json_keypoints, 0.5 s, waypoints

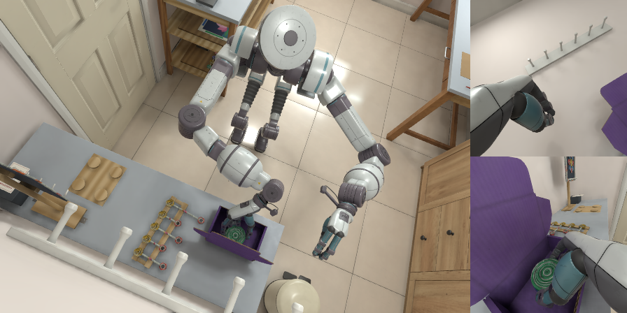R 950 48 46, 66 12 -74, 18 -98 0, 54, tips 22 8 153, 21 108 154, 9 56 78. L 962 319 292, 84 -22 -49, -47 13 -87, 0, tips 20 -50 153, 30 -65 155, 6 -64 154. Base. Camera 1173 -42 1285, -41 -1 -91, -29 95 12
{"right": {"points": [871.5, 33.7, 135.5, 943.6, 84.4, 46.1, 956.9, 11.7, 46.1], "thumb": [22.4, 7.5, 152.9], "index": [21.1, 107.7, 154.5], "middle": [8.9, 55.9, 78.3]}, "left": {"points": [860.8, 344.5, 350.4, 957.4, 319.8, 282.8, 966.8, 317.3, 300.2], "thumb": [20.3, -50.4, 152.6], "index": [30.2, -64.7, 154.8], "middle": [5.5, -63.9, 153.6]}, "base": [0.0, 0.0, 0.000]}

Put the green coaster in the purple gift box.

{"right": {"points": [872.8, 33.3, 129.9, 944.6, 85.6, 40.5, 958.5, 10.0, 40.5], "thumb": [22.3, 5.4, 152.8], "index": [20.9, 109.7, 154.4], "middle": [8.9, 56.0, 78.2]}, "left": {"points": [861.2, 344.6, 350.1, 957.7, 319.9, 282.5, 967.2, 317.3, 299.9], "thumb": [21.2, -51.5, 151.7], "index": [29.9, -62.4, 153.7], "middle": [5.6, -63.2, 153.7]}, "base": [0.2, 0.0, 0.000]}
